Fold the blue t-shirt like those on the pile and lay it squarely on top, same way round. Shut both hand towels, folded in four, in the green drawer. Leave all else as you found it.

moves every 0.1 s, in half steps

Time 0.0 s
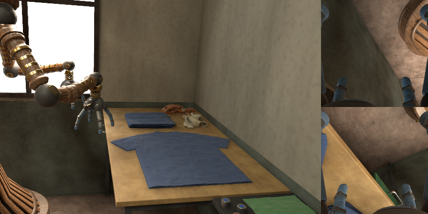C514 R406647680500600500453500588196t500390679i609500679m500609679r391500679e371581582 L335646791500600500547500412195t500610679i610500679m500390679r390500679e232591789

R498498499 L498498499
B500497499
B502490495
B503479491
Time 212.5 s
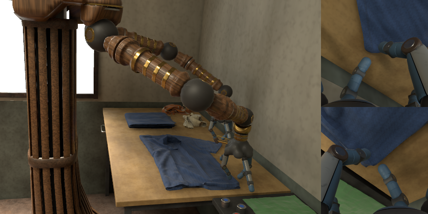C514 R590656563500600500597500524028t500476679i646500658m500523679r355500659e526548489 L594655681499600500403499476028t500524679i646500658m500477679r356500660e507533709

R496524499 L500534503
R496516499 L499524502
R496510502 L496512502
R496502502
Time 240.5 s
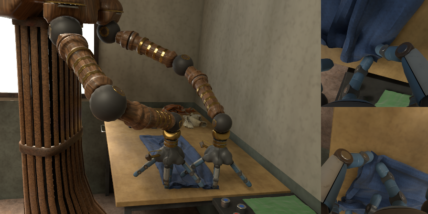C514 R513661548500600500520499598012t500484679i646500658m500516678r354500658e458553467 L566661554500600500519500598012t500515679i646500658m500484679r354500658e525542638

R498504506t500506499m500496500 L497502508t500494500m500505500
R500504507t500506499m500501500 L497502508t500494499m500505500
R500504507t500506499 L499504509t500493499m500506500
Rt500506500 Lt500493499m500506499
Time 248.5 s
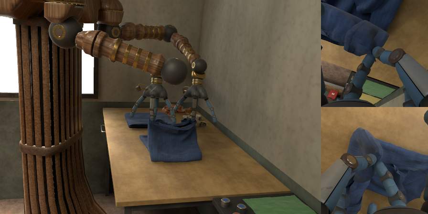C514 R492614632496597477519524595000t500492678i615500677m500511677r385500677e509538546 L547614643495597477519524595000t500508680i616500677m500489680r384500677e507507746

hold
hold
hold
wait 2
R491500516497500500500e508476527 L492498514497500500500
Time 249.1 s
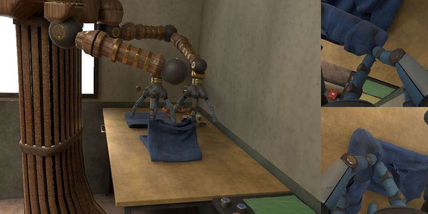C514 R492614633496597477519524595000t500492678i615500677m500511677r385500677e509538546 L547614644496597477519524595000t500508680i616500677m500489680r384500677e507507747

R486500534e512460552 L489498534
R485500546497502500500e508474552 L487502547497500500500
R486502544e500496549 L487504547497500500500
R489504541499500502500e497506547 L487504542497500500500
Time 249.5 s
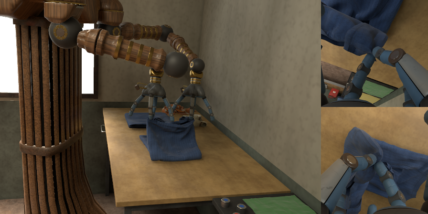C514 R490615641495597474519526595000t500492678i615500677m500511677r385500677e510533557 L545614653495597474519526595000t500508680i616500677m500489680r384500677e500507754

R488506538e496506548 L487506540
R486508537498500499500 L487508540497500500500
R485508539498500499500 L489508541
R486510541497500500500 L490508542
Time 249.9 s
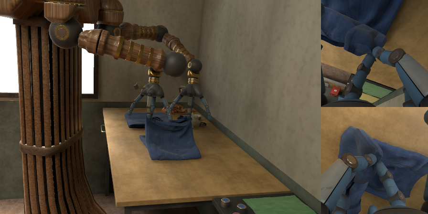C514 R487617650495596473519528594000t500492678i615500677m500511677r385500677e509534568 L543616662495596472519528594000t500508680i616500677m500489680r384500677e492508761

R487510540 L489510541497500500500e470506523
R488512535 L489512541
R488512535498500499500 L490512539
R488512535 L489512536497500500500
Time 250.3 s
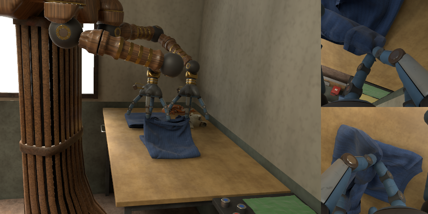C514 R485619658494596471519529594000t500492678i615500677m500511677r385500677e507536578 L541619670495596471519530594000t500508680i616500677m500489680r384500677e485510766

R488512535499500502500 L489512536
R489514534499500502500 L489514536
R490516532498500499500e486502544 L490514535499500502500e476510513
R490516532498500499500 L489516534497500500500e476508513
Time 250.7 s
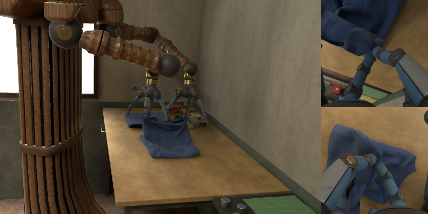C514 R483623667493595469519532593000t500492678i615500677m500511677r385500677e504538587 L539623679494595469518532593000t500508680i616500677m500489680r384500677e478512770

R490516532 L490516532e478514511
R489518529500500500500 L491516533498500499500e475520512
R488518528498500499500 L491518530497500500500e475520512
R489518526497500500500 L489518529e480520508
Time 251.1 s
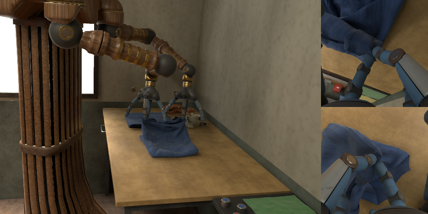C514 R481627674493594467519534592000t500492678i615500677m500511677r385500677e500539596 L538627687494594467518534592000t500508680i616500677m500489680r384500677e472515773

R492520526 L491520528e484520506
R492520526500498500500 L492520526497500500500e484518506
R491520523498498499500 L493520524
R491522520498500499500 L493520524
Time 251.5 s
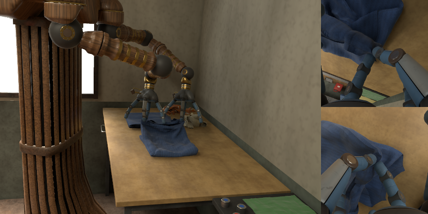C514 R480632680493593465518536592000t500492678i615500677m500511677r385500677e496541603 L536632693493593465518535592000t500508680i616500677m500489680r384500677e468518774

R491522520498500499500 L493522524498500499500
R493522520 L492522521497500500500
R493522520498500499500 L493522520
R493522517497500500500 L493522517498500499500
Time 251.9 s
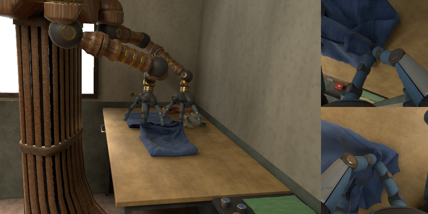C514 R478637685493593463518537591000t500492678i615500677m500511677r385500677e491544609 L535637698493593464518537591000t500508680i616500677m500489680r384500677e464522775

R492524514 L494524515498500499500
R492524514500500500500 L494524515497500500500
R494524513500500500500 L494524513e497520498
R495524511498500499500 L495524511e500516497
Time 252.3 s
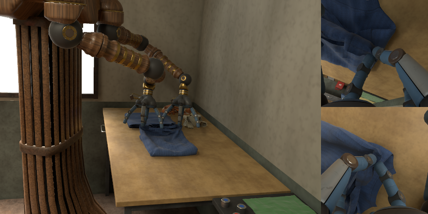C514 R477643688492592462518539590000t500492678i615500677m500511677r385500677e487547614 L534643702493592462518539590000t500508680i616500677m500489680r384500677e461527776

R496526509498500499500 L496524509497500500500e498522496
R494526508497500500500 L496526509
R495526507 L496526509
R494526505 L497526505500500500500
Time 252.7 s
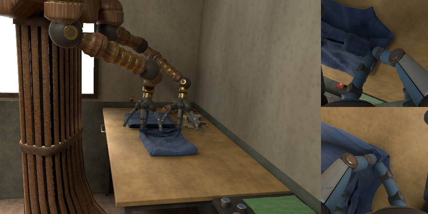C514 R477649690491591460518541589000t500492678i615500677m500511677r385500677e482550619 L534649704492591460518541590000t500508680i616500677m500489680r384500677e460531775

R498526503500500500500 L498526503497500500500
R497526500497500500500 L496526502
R497524500 L496524502
R496514499 L498512499498500499500
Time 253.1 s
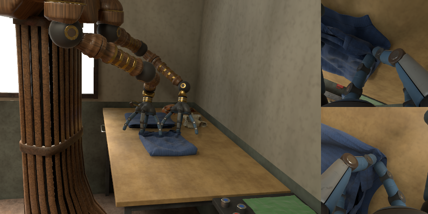C514 R477655691491590458518543589000t500492678i615500677m500511677r385500677e477553623 L533655705492591459518542589000t500508680i616500677m500489680r384500677e460536774

L498502499
hold
hold
R498498499
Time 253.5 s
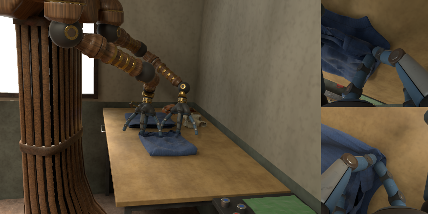C514 R477655691491591459518542589000t500492678i615500677m500511677r385500677e477553622 L533655705492590458518543589000t500508680i616500677m500489680r384500677e459537774

hold
hold
L500496497
hold
hold
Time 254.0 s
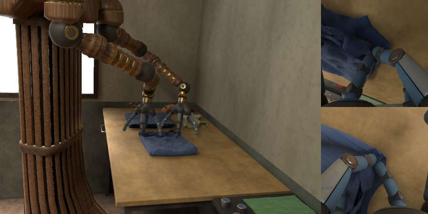C514 R477655691491591459518542589000t500492678i615500677m500511677r385500677e477553623 L534655704492590458518543589000t500508680i616500677m500489680r384500677e459537774

hold
hold
R496500502 L498500503
R495500504 L497500508
R492500504 L498500510
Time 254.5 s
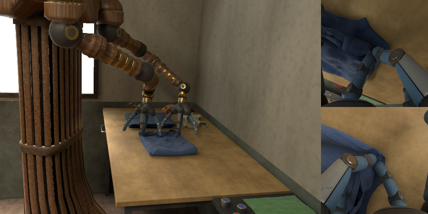C514 R476656692491591459518542589000t500492678i615500677m500511677r385500677e476553623 L534656706492590458518543589000t500508680i616500677m500489680r384500677e459537774

R492500504 L499500509
R494500505 L497500508e506500499
R494500505e485494521 L497500508
hold
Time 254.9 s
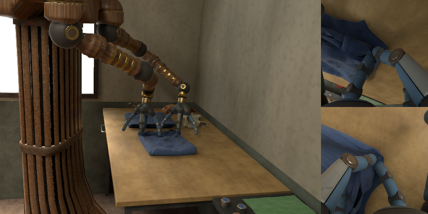C514 R475656693491591458518542589000t500492678i615500677m500511677r385500677e475553625 L534656708492590458518543589000t500508680i616500677m500489680r384500677e459537774

hold
hold
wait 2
R498498496
hold
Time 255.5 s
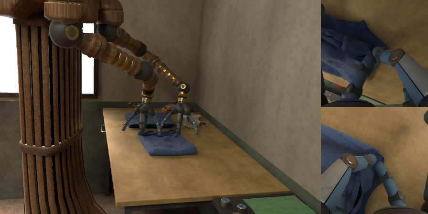C514 R475656693491591459518542589000t500492678i615500677m500511677r385500677e475552625 L534656708492590458518543589000t500508680i616500677m500489680r384500677e459536774

R498498496
hold
hold
hold
R497498500 L496498502
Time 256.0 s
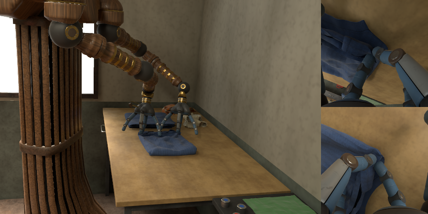C514 R475656693491591459518542589000t500492678i615500677m500511677r385500677e475552625 L534656708492590458518543589000t500508680i616500677m500489680r384500677e459536774

R498498503t500505496i505500498m500492495r495500498 L497496505t500492494i505500498m500513492r496500498
R497496505t500494499i518500491m500503499r483500491 L495496507t500505497i517500491m500500496r484500491
R495496504t500484500i524500486m500513501r477500486 L497496505t500515498i524500486m500487498r478500486
R494496505t500482501i521500486m500517503r481500487 L497498505t500521501i522500486m500483500r482500489
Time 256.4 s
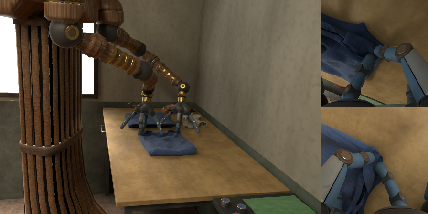C514 R475656694491591459518542589015t500482678i634500667m500517677r367500668e474552626 L533656709492590458518543589012t500517678i634500667m500485677r368500668e458536775

R497498505i516500488r486500489 L497496505t500516501i516500488m500483502r485500489
R497498505r490500492 L497496505t500507500i509500493m500491501r490500492
R495496504m500502500r493500494 L497496505r492500494
R495494507 L495494507t500499500
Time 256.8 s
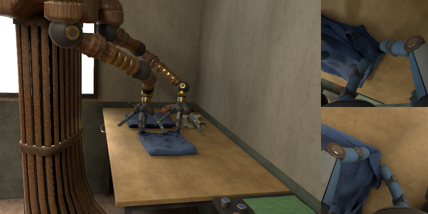C514 R475656696491591459518542589035t500473679i646500658m500527679r355500658e472552628 L533655711492590458518543589036t500528678i646500657m500472678r355500658e457536775

R495492511 L495492511
R494488513 L492488514
R492484514 L493484517m500501500
R494480515 L493480517
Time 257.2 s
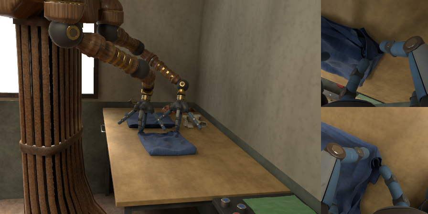C514 R474653700491591459518542589035t500473679i646500658m500527679r354500657e470551631 L532653715492591458518542589035t500527679i646500658m500472678r354500657e455535776

R491478516 L494478515
R491472516 L494472515
R494468513 L494468513
R497478505 L495478507e500488503
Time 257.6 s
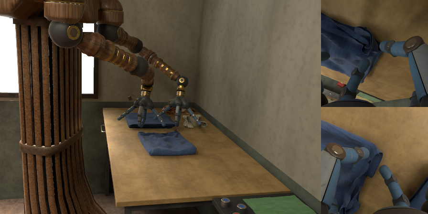C514 R473647703491591459518542589035t500473679i646500658m500527679r354500657e468548634 L531647718492591458518542589034t500527679i646500658m500473678r354500658e451531778

L497490500
R498498496
hold
Rt500497500m500503500 Lt500503500m500497500
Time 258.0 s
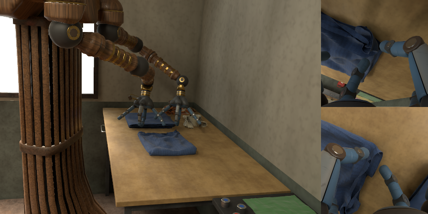C514 R473647703491591459518542589035t500473679i646500658m500527679r354500657e468548634 L531647718492590458518543589034t500527679i646500658m500473678r354500658e452530778

R499494494504500498500t500493500m500508500 L497492493504500501500t500508500m500492500
R502490490507500497500t500493500 L498486486508500499500t500507500
R506488485511500498500 L498482479511500498500
R503488482511500498500e540490467 L496482478511500498500
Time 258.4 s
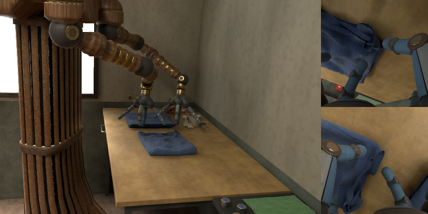C514 R474646702493593463518538591049t500466679i646500658m500534679r354500657e475547628 L531645716493593463518538591049t500534679i646500658m500466678r354500658e454526778

R501490484511500498500 L496482478514500498500
R503490485514500498500 L496484478514500498500
R504492483514500498500 L497490476514500498500e536474491
R505494482514500498500 L497492473514500498500e540472489
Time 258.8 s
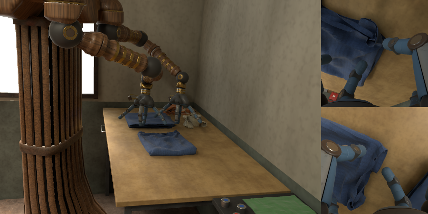C514 R475644699495596473519527594050t500465679i646500658m500535679r354500657e484546618 L531642711495596474519527595050t500535679i646500658m500465678r354500658e459519777

R504498481514500498500 L496494471514500498500e538480488
R503500478514500498500 L495496469514500498500
R503500478514500498500 L496498468514500498500
R502500480514500498500 L497498469515500496500
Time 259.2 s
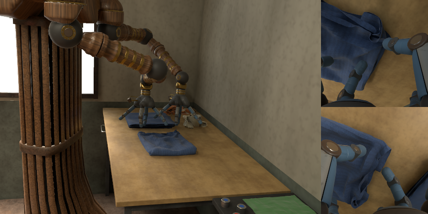C514 R477645695498599484519516597050t500465679i646500658m500535679r354500657e492547607 L531642705496599484519516597050t500535679i646500658m500465678r354500658e467515775

R500502478514500498500 L496498468515500496500
R500502478514500498500 L495498469514500498500
R499504480513502499500 L495498469513500499500
R498506479511500498500 L495498469511500498500e539500479
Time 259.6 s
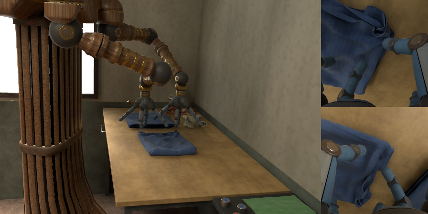C514 R477645691499600493520507598050t500465679i646500658m500535679r354500657e496548597 L530642700498600493519507598050t500535679i646500658m500465678r354500658e476514771

R498506482511500498500 L496498471511502498500e539498479
R499504484510500500500 L497496476510502497500e534500480
R498502489 L497496483507500497500e517506490
Le504506498
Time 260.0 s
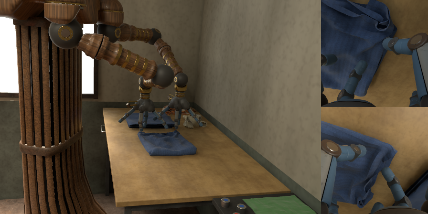C514 R477647688500600500520500598050t500465679i646500658m500535679r354500657e499551590 L530642695500600501519499598050t500535679i646500658m500465678r354500658e482514767

hold
hold
hold
hold
